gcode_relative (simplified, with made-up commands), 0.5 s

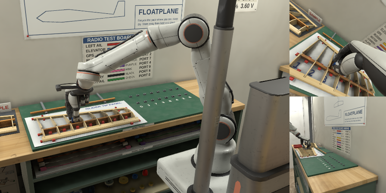R 512 420 54, 5 2 -100, 100 0 5, 9, tips 22 52 177, 34 82 178, 9 82 178, -14 59 83, -31 57 76. Camera -654 720 669, 80 -45 -40, -47 -88 4

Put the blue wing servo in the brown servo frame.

G91 G1 X0.0 Y0.1 Z-3.0 A0.0 B0.0 C0.0 S0.0
M100 (thumb) -1.3 0.0 -0.8
